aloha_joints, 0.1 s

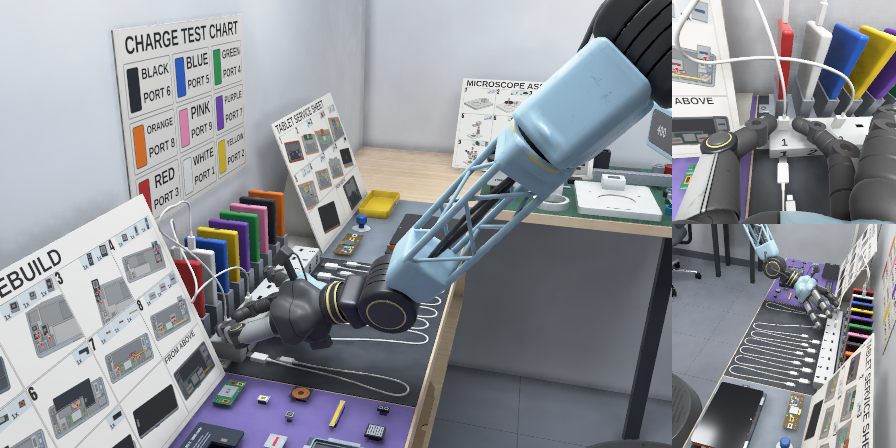R joints -55 80 -38 99 55 -33 108, 863 172 63, 87 -31 -38, -32 -95 3, 19, tips 0 -21 176, 30 121 161, 0 21 178, -30 126 156. Torso joints 601. Base. Camera 640 1054 574, 7 -93 -36, -100 -8 1
[-0.961, 1.401, -0.668, 1.723, 0.956, -0.571, 1.879, 0.12, 0.000, -0.021, 0.176, 0.030, 0.121, 0.161, 0.000, 0.021, 0.178, -0.030, 0.126, 0.156, 0.601, 0.000, 0.000, 0.000]

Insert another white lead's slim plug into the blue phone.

[-0.990, 1.382, -0.653, 1.775, 0.963, -0.596, 1.888, 0.12, 0.000, -0.022, 0.176, 0.030, 0.126, 0.155, 0.000, 0.021, 0.178, -0.030, 0.126, 0.156, 0.601, 0.000, 0.000, 0.000]
